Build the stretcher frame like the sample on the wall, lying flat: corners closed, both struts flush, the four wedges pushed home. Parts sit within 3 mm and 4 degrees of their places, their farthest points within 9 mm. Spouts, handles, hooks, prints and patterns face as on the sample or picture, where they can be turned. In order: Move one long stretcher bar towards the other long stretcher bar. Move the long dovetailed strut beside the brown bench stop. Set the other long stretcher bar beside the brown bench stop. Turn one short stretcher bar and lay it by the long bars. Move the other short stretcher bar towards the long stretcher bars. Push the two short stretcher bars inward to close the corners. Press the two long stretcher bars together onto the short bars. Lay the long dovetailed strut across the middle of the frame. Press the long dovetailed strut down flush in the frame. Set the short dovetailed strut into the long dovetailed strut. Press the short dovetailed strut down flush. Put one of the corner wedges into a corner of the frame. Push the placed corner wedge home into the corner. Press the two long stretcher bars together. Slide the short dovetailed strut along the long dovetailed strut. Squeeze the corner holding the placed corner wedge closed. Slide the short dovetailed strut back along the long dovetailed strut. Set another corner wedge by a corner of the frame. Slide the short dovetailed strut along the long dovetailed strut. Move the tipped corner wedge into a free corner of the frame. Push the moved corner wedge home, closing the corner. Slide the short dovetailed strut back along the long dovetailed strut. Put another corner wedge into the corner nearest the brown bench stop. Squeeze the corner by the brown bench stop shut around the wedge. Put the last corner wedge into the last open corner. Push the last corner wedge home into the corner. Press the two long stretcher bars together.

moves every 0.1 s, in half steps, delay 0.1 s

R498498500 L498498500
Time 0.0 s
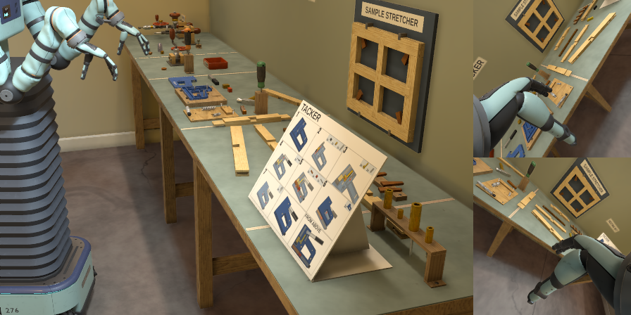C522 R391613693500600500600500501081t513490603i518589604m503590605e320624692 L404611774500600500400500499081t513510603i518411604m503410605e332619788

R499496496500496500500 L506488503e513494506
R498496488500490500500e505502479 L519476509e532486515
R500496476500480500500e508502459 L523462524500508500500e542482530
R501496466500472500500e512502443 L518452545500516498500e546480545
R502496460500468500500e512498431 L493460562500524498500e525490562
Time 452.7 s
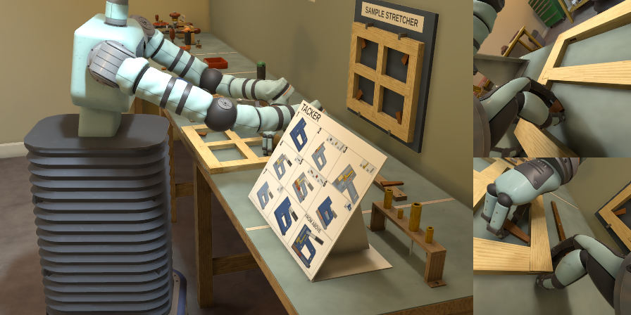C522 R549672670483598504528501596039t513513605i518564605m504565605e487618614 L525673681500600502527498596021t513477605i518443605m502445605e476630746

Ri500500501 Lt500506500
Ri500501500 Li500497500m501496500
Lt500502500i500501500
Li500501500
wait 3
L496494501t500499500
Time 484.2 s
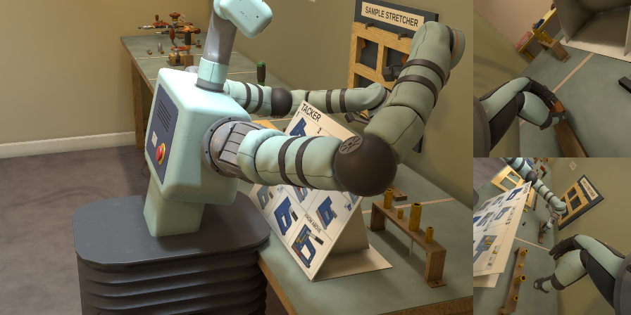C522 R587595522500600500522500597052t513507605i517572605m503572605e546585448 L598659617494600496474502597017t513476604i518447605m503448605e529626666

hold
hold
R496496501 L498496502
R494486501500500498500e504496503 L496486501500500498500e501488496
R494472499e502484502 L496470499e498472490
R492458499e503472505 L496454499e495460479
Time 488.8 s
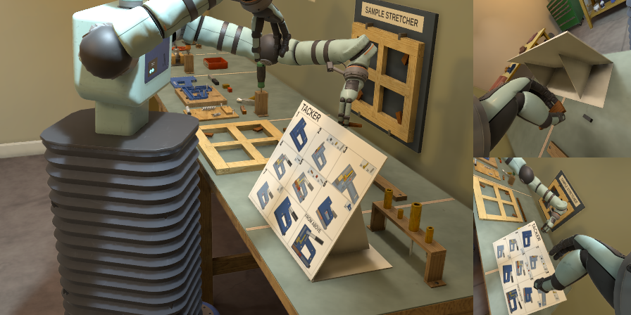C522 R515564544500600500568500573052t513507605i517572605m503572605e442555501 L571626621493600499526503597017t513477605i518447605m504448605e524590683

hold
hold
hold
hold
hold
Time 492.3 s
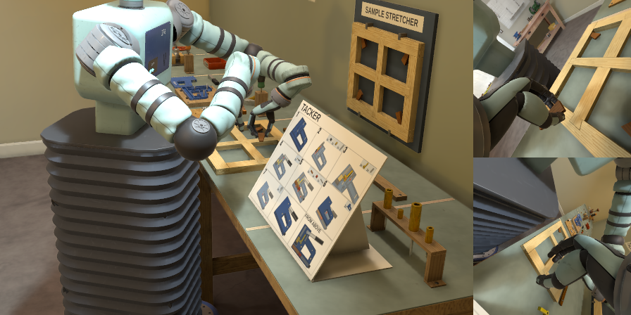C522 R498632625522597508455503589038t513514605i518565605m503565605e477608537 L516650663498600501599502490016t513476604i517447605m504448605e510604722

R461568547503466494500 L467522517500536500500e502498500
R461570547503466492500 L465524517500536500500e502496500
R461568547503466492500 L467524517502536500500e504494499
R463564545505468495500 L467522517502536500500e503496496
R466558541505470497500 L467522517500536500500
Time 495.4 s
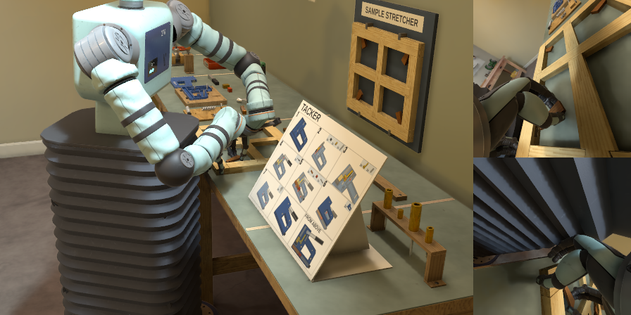C522 R482672645522595524418505558038t513514605i518565605m503565605e463633558 L500672672496600500571503430016t513476604i517447605m504448605e507611722

L495498493502498498500
R498498498 L492500489504498499500
L490500488
L491498493
L494496497
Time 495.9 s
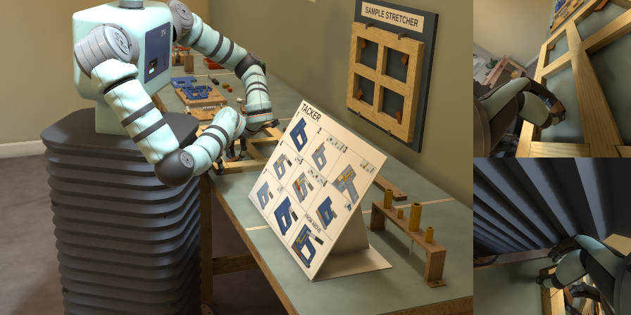C522 R482672645522595524418505558038t513514605i518565605m503565605e463633558 L498672670496600502572504431016t513476604i517447605m504448605e507611720

L494496499
L494496499
L496494499
L496494499
L494496499
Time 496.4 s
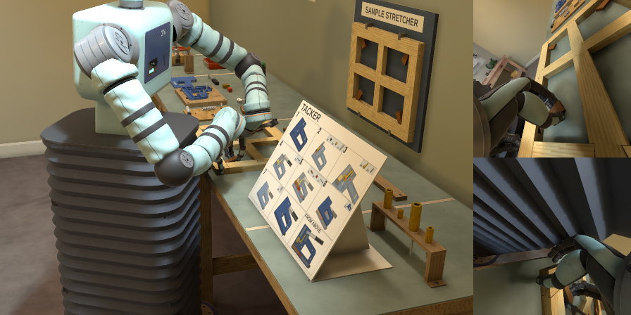C522 R482672645522595524418505558038t513514605i518565605m503565605e463633558 L497672670497600502572504431016t513476604i517447605m504448605e507611720

L494496497
L494494497
hold
hold
L496498497
L497500495
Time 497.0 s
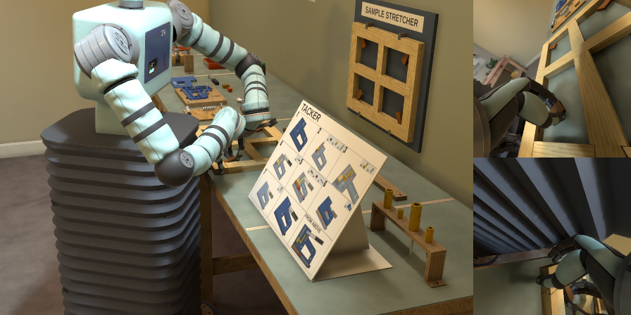C522 R482672645522595524418505558038t513514605i518565605m503565605e463633558 L497671670497600502572504431017t513476604i517447605m504448605e508611719

hold
hold
R500498502 L495498493t502482494i500512496m499506497
R503498505 L491498491t502480493i500513495m499507497
L493498493t502479493
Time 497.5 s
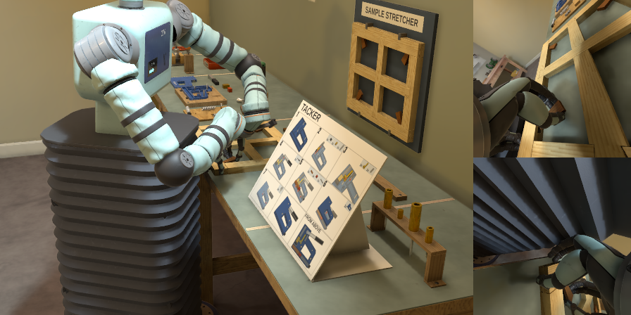C522 R482672645522595524418505558038t513514605i518565605m503565605e463633558 L496672669496600502572504431016t513476604i517447605m504448605e508611719

Lt501477492i499515495m500508497
R500498502500500500500 Lt501474490i499517494m501509497
Lt501472488i498519492m501510496
hold
L498498500
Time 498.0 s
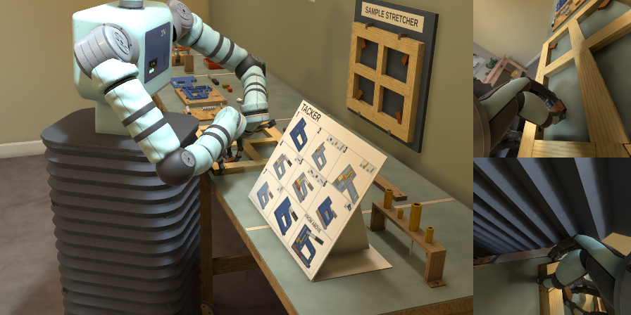C522 R483672645522595524418504557038t513514605i518565605m504565605e463632559 L496672668497600502572504431015t515475604i518447605m504448605e508612718

L499498504
L501498504
Rm499500501 L503498505
hold
L500498502t501475490i502517494m500509496
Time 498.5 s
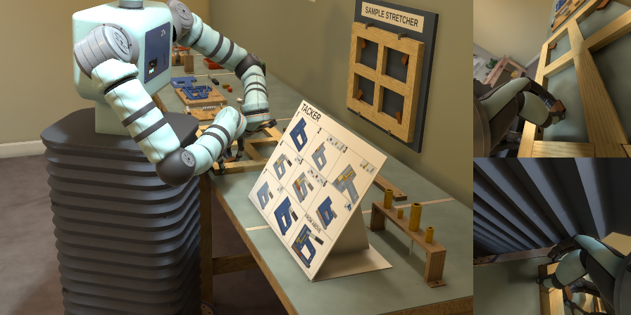C522 R483672646522595524418504557038t513514605i518565605m503565605e463632559 L497672669496600502572504431015t514475604i515447605m504448605e508611719

Rm500500499 Lt500480493i503513496m500508497
Lt499480493
hold
L503498505t500477491i499515494
L507498507t500475490i499517494m501509496
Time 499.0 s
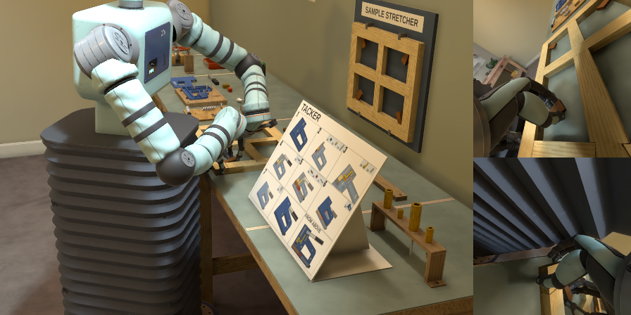C522 R483672646522595524418504557038t513514605i518565605m503565605e463632559 L497672670496600502572504431016t514475604i518447605m503448605e507611719

Lt500472488i499519492m501510495
L500498502
hold
Lt503475490i497516494m500509497
R498496500 Lt505472488i497517493m500510496
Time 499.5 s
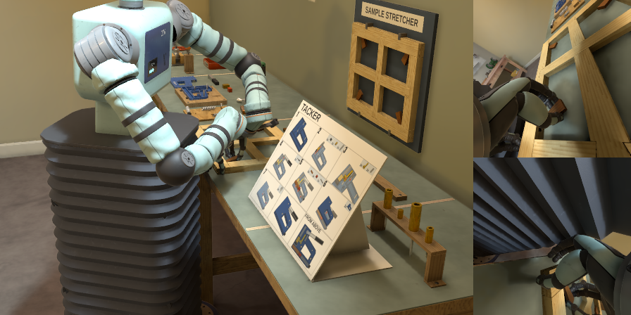C522 R483672646522595524418504557039t513514605i518565605m503565605e463632559 L498672671496600502572504431015t511475604i520448605m504448605e507611720

Lt506475490i497515494m500509496
Lt504484495i499510497m500506498
Lt501494499i500503499m500502499
L498496498t499500500i501500500m500499500
Lt499501500i501499500m500499500
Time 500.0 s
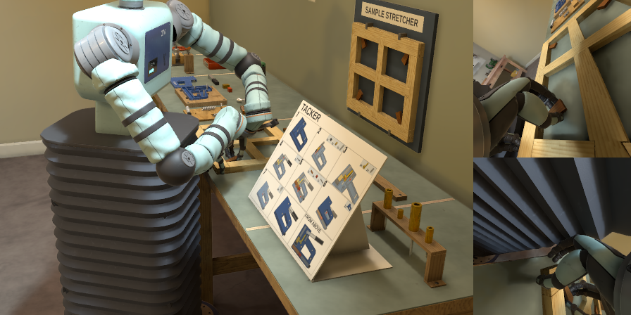C522 R483672646522595524418505557039t513514605i518565605m503565605e463632559 L498672671496600502572504431016t510476604i518447605m504448605e507611720

Lt500501500i500498500m500498500
Lt500502500i500498500m500498500
Lt501505500i500495500m500494500
Lt502506500i500494500m500493500
Lt502504500i499496500
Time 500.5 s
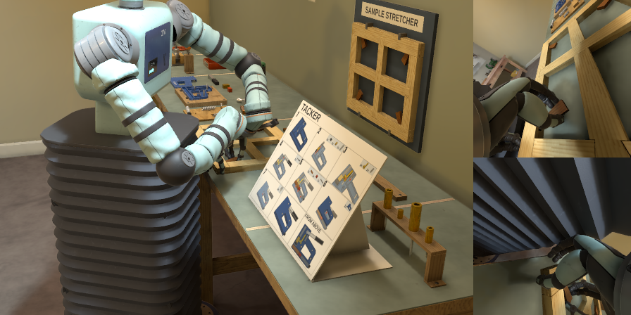C522 R483672646522595524418504557039t513514605i518565605m503565605e463632559 L498672671496600502572504431023t510479605i519444605m504444605e507611720

Lt502501500i499498500m499497500
hold
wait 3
L498496500m500501500
L502486502
L507476507498500500500t501497500i500503500m500503500
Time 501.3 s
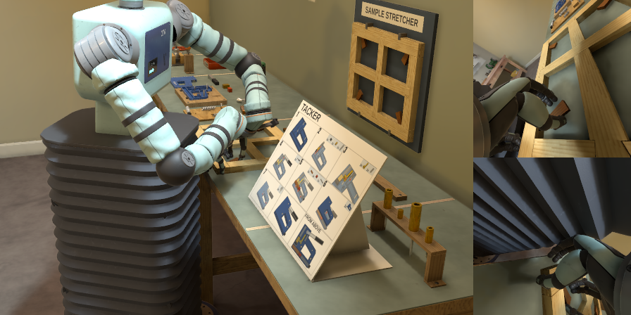C522 R483672646522595524418504557039t513514605i518565605m503565605e463632559 L498672671496600502572504431031t512482605i518439605m503439605e507611720

R501498504 L515472510493500503500t501495499m500502499
R503498508 L521474511489500506500t501487497i500508498m500504498
L525478512487498508500t500496500i500504500m500505500
L525480510487498508500t500499501i500504501e488496525
L519484507487498506500t500500501i500502501m500503501e489498519
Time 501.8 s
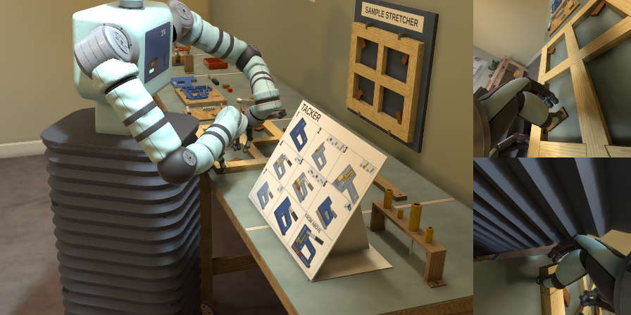C522 R483672647522595524418504557039t513514605i518565605m503565605e464632560 L503665673492599493573501431017t513474603i518446605m503444605e508606725

L515488506491500505500t500500501i500501500m500501500e494496513
L508492503495500503500t501491498i500507498m500504499
Lt500499500i500501500m500502500
Lt500494498i500504499m500502499
Lt499503501i500497501m500500501
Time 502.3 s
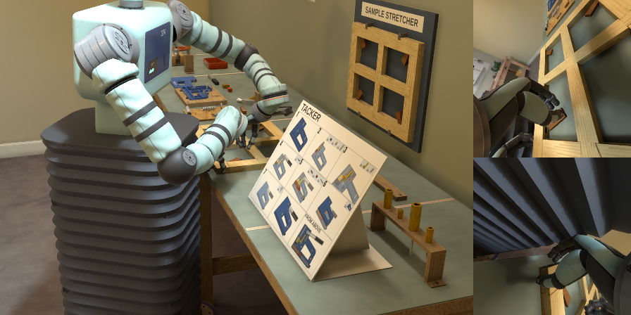C522 R483672647522595524418504557039t513514605i518565605m503565605e464632560 L506664674488598487573500431010t513471604i518450605m503448605e506605728

L496496497t499505501i500495501m500497501
R492494489 L485498492505500495500
R483490475 L474498486509500491500i500497500m500498500
R484482459 L466498481512502490500t500505500i500495500m500495500
R488474446 L463498478512502488500t500502500i500499500m500499500
R489470438 L467498479512502490500t501506500i500494500m500494500
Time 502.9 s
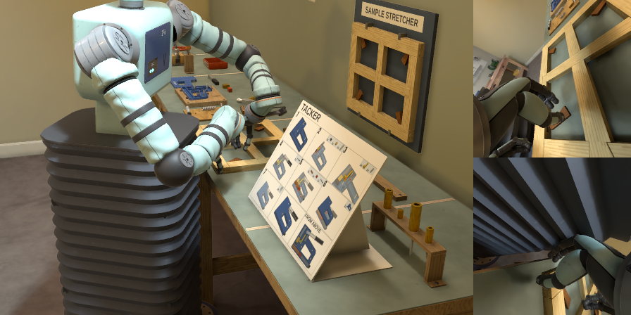C522 R481670642522595524418505557039t513514605i518565605m503565605e463632555 L502664672493600493572500431019t512476605i518445606m503445606e508606726

R491470438e486484445 L472498484509502491500
R493476450 L485498492505500495500
R493482467 L494496497t500502500
R496490485
hold
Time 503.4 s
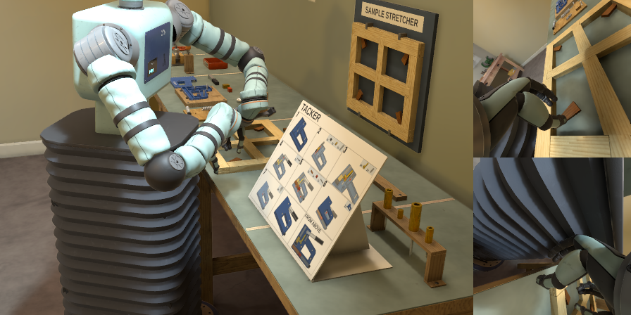C522 R479663628522595524418505558039t513514605i518565605m503565605e459628541 L497664669500600500572500430030t513482605i518439606m503439606e510606721

hold
R498496500
L498500500
R498498500 L501512504502500500500
L505524507
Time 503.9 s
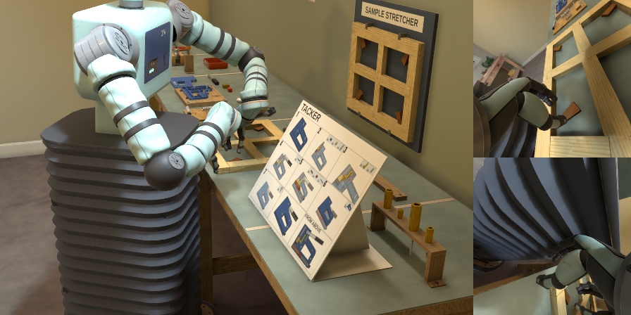C522 R479663627522595524418504557039t513514605i518565605m503565605e460627541 L497664669500600500572500430031t513482605i518439606m503439606e510606721

L505528507
L503524507
L502520502
L498518500
L498510500
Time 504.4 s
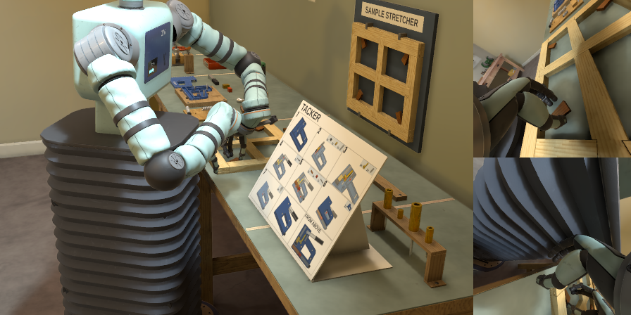C522 R479663627522595524418504557039t513514605i518565605m503565605e460627541 L498671671500600500572501430031t513482605i518439606m503439606e507611721

hold
Lt500497500i500504500m500503500
Lt500495500i500506500m500506500
Lt500495500
Lt500495500i500506500m500506500
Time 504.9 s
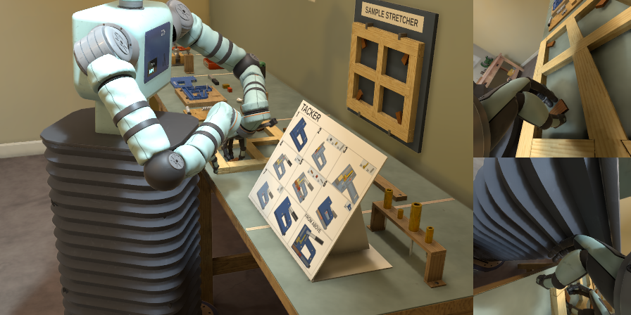C522 R479663627522595524418504557039t513514605i518565605m503565605e460627541 L498673671500600500572500430027t513480605i518441606m503441606e506612721

Lt500498500i500503500m500502500
Lt500496499i500505499m500502499
Lt500492498i500507498m500503499
Lt501489497i500509497
Lm500503499
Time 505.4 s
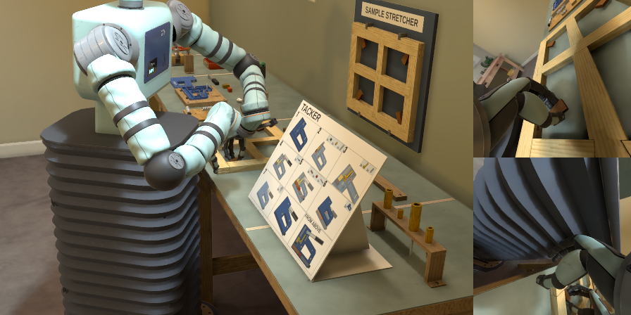C522 R479663627522595524418504557039t513514605i518565605m503565605e460627541 L498673671500600501572501430017t513476604i518446605m503446605e506612721

Lm500503499
Li499507498
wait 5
Lt501492498i500506499
L499498508t501493498i500505499
L502498516
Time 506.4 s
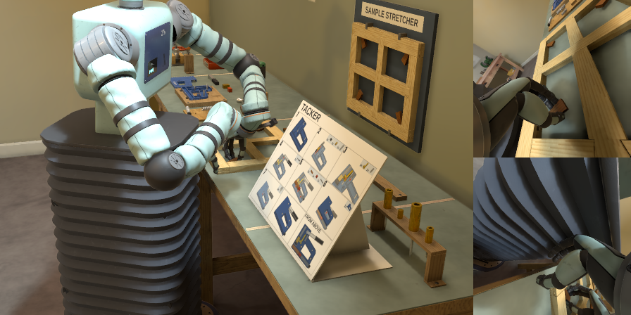C522 R479663627522595524418504557039t513514605i518565605m503565605e460627541 L498673671500600500572500430016t513475604i518446605m503447605e506612721

L503498519m500502499
L503498521
L501498520e487502518
L500498516t501495499i500504499
L501498510t500498500i500501500m500501500
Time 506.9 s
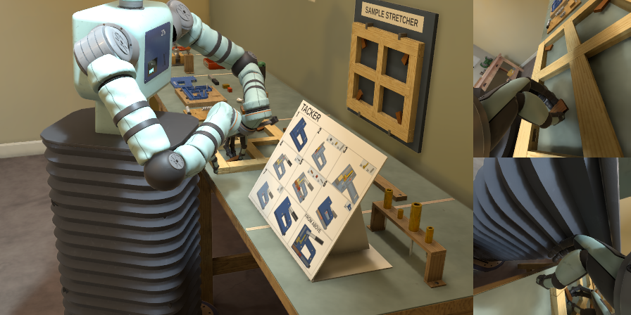C522 R479663627522595524418504557039t513514605i518565605m503565605e460627541 L499673676500600500572500430017t513476604i518446605m503447605e504611725

Lt500501500i500499500m500499500
Lt500501500i500498500m500498500
Lt500502500i500498500m500498500
Lt500502500i500497500m500497500
Lt500506500i500493500m500494500
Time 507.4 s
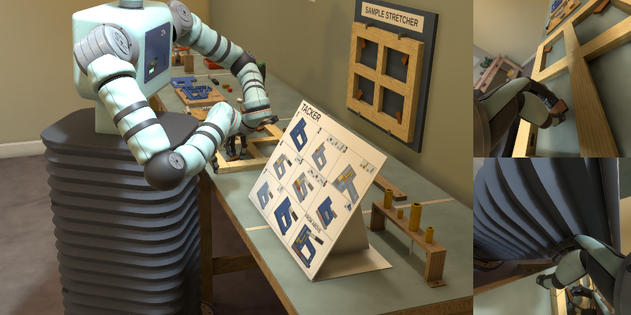C522 R479663627522595524418504557039t513514605i518565605m503565605e460627541 L499673677500600500572500430021t513478604i518444605m503445605e503611726

Lt500508500i500492500m500494500
Lt500508500i500492500m500495500
Lt500504500
Lt500501500
Lt500498500
Lt500497500i499499500
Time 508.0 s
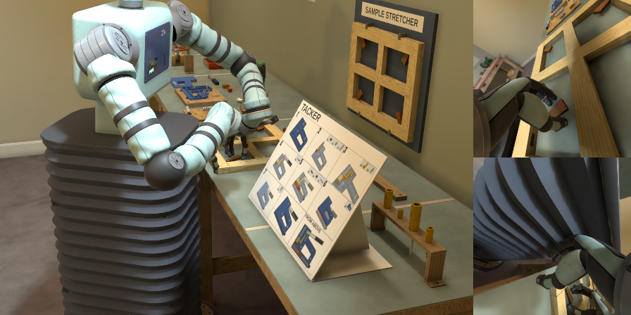C522 R479663627522595524418504557039t513514605i518565605m503565605e460627541 L499673677500600500572500430037t513486604i518435605m503438605e503611726

Lt501493500i499503500m500501500
L498496500t501490498i500507499m500503499
L498486500t501489498i500508499m500504499
L496474499t499504500i501500500m500499500
L495464495t499507501i500497501
L493460493
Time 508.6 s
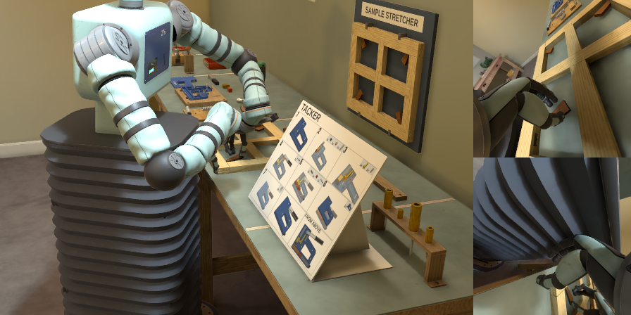C522 R479663627522595524418504557039t513514605i518565605m503565605e460627541 L499670677500600500572500430022t513476603i518441605m503441604e505609727

L493462493i500499500
L493472495
L494484497
hold
hold
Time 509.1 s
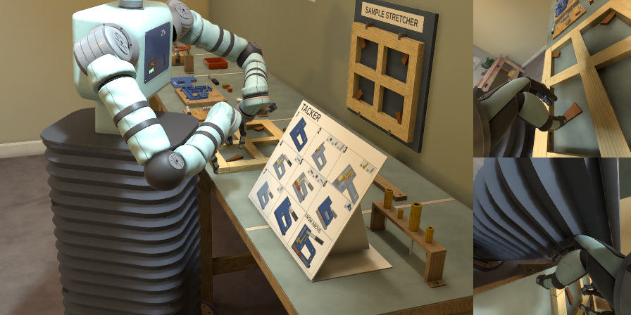C522 R479663627522595524418504557039t513514605i518565605m503565605e460627541 L498663675500600500572500430032t512483604i518438605m503438605e508603726

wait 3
Lt500503501i499496501m500503499
Lt500511502i498487502m501514490
Lt500518501i496482501m502524473
Lt501520499i496478497m502520465
Lt501515498m501510470
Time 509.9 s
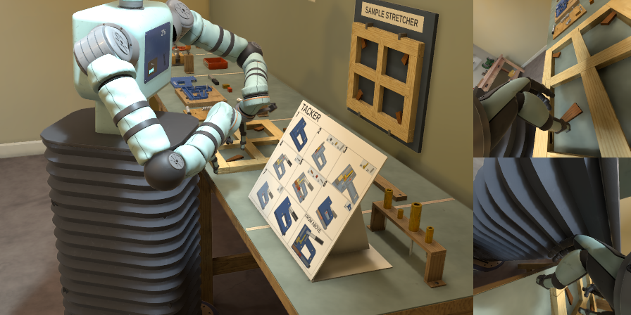C522 R479663627522595524418504557039t513514605i518565605m503565605e460627541 L498663675500600500572500430044t512496606i515422607m504458586e509603726

Lt500511498
Lm500501493
Lt500504499
hold
Lt500498500i500501500
L498502500t500491500i500506499
L498512500t500488496i500511491
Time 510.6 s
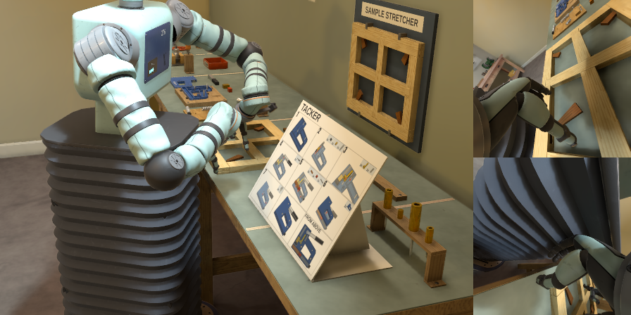C522 R479663627522595524418504557039t513514605i518565605m503565605e460627541 L498663675500600500572500430058t513510603i513415605m505464563e508603726

L496516497t500486489i500510489
L494516497498502500500t500488487i500509487
L496512499t500489491i500509493
Lt501489495i501510496
Lt500499500i500501500m500500499
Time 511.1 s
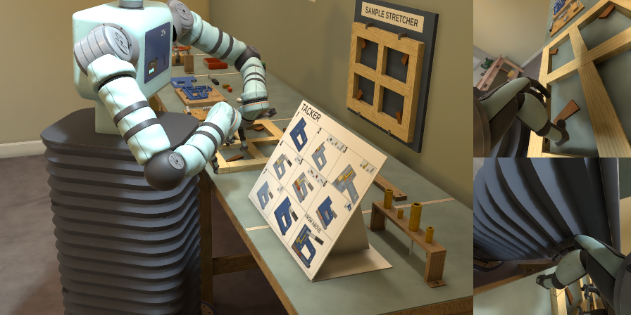C522 R479663627522595524418504557039t513514605i518565605m503565605e460627541 L497667675500600500571500430030t513490592i513432592m505464563e507607726

Lt500498499i500502500m500499500
Lt500501499
Lt500497499i501505499m500500499
Lt500497500i500503500m500501500
Lt500499500i500502499m500501500
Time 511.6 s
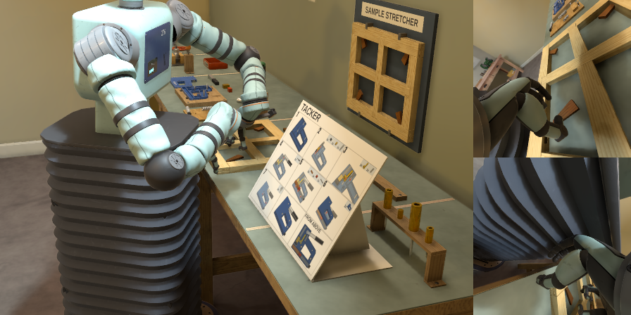C522 R479663627522595524418504557039t513514605i518565605m503565605e460627541 L497667675500600500571500430022t513485590i514438591m505463562e507607726

Li499500500m500500501
Li500501500
Li500499500
L498508500i500501500
L498524500t500497499i500503499m500500499
L498532500t500495499i501505498m500500497
L498530500t500498500i500499500m500499500e482528495
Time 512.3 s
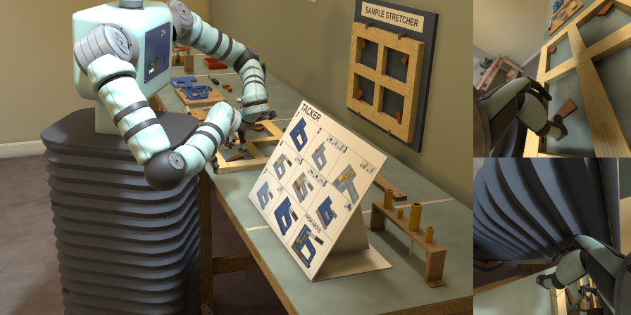C522 R479663627522595524418504557039t513514605i518565605m503565605e460627541 L497670675500600500571500430020t513484590i514440591m505464563e505609726

L498524500t500500501m500500501e482526495
L498518500
L498510500
L498502500
hold
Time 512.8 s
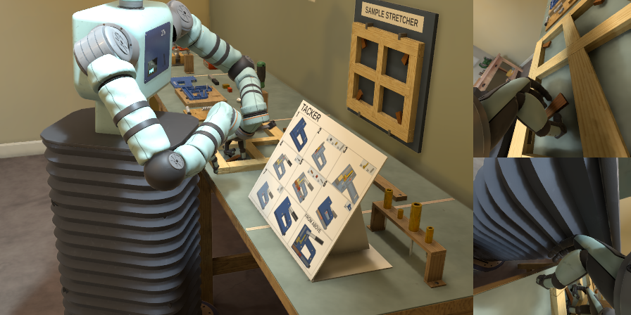C522 R479663627522595524418504557039t513514605i518565605m503565605e460627541 L497677675500600500571500430018t514482591i514439591m505463562e502614725

Lt501497500i500503501
Lt501495500i500504501
Li501505501
Li500505500
Lt500498500i501505500
Lt500498500i500505500
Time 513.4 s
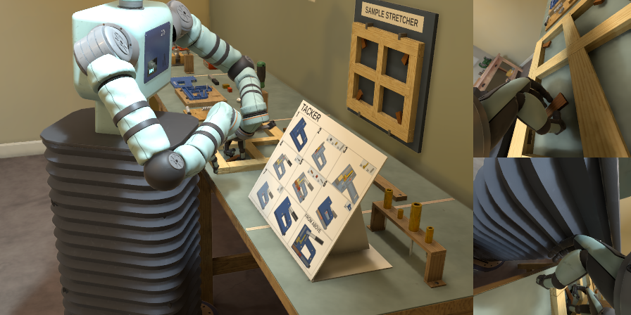C522 R479663627522595524418504557039t513514605i518565605m503565605e460627541 L497677675500600500571500430011t514477591i514445592m505464562e502614725

Lt500498500i500505500
Lt500501500i500501500
Lt500499499i500502499m500500499
Lt500497498i500502498m500500497
hold
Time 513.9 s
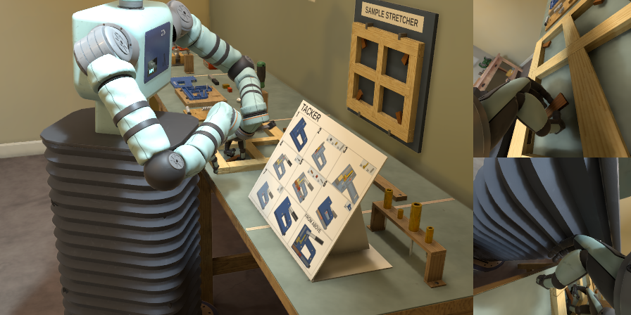C522 R479663627522595524418504557039t513514605i518565605m503565605e460627541 L497677675500600500571500430009t514477591i515448591m505464562e502614725

Lt501496499i501504499m500500497
Lm500500497
Lt500499500i500503500
Lm500500498
hold
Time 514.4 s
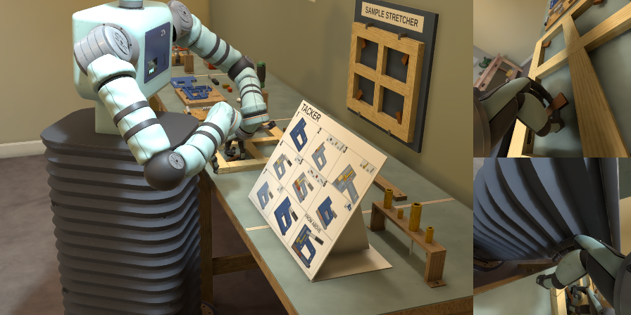C522 R479663627522595524418504557039t513514605i518565605m503565605e460627541 L497677675500600500571500430007t515476591i515448591m505463557e502614725

hold
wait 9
L498492500
L498484500
L498482500
L498480498
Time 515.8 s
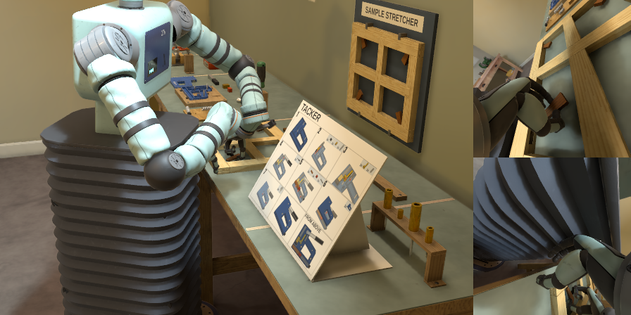C522 R479663627522595524418504557039t513514605i518565605m503565605e460627541 L497675675500600500571500430008t515476591i515448592m505463557e502613725

L498472498
L498462500
L500460500
L498466500
L498480500
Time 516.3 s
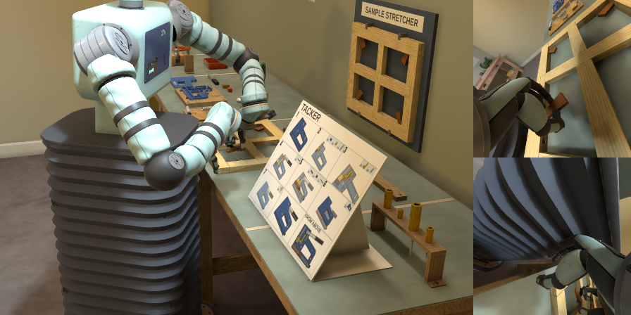C522 R479663627522595524418504557039t513514605i518565605m503565605e460627541 L497667675500600499571499430008t515476591i515448592m505463556e506607726

L498492500
hold
hold
L494498499500506500500
L490500499500512500500
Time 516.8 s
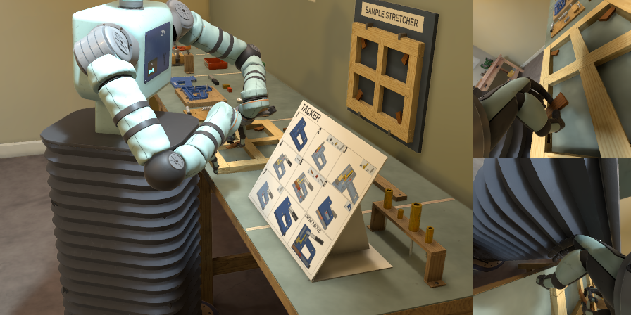C522 R479663627522595524418504557039t513514605i518565605m503565605e460627541 L497665675500600500571500430008t515476591i515448592m505463556e507606726

L488500498500516500500
L486500500500516500500
L486500500500516500500
L486500500500518500500
L486500498500518498500
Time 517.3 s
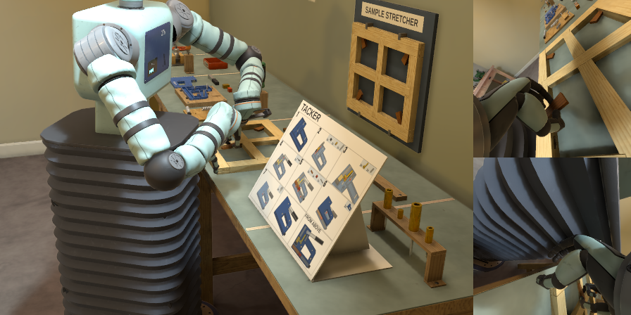C522 R479663627522595524418504557039t513514605i518565605m503565605e460627541 L494666675500600499559500419008t515476591i515448592m505463556e508606724

L486500498500516498500
L486500500500516500500
L486500500500518500500e510496487
L486500500502518500500e510496485
L486498498502516502500e506500487
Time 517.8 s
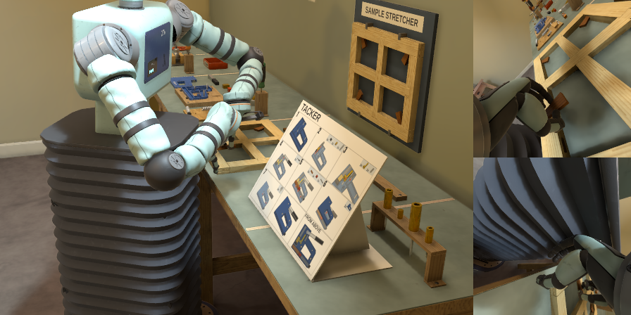C522 R479663627522595524418504557039t513514605i518565605m503565605e460627541 L491667675500600499546499411008t515476591i515448592m505463556e509607722

L484500498500516502500e504500488
L486500500500518500500e508498489
L486500500500518498500e508498487
L486500498500518500500e508498485
L486500498500516500500e506500487
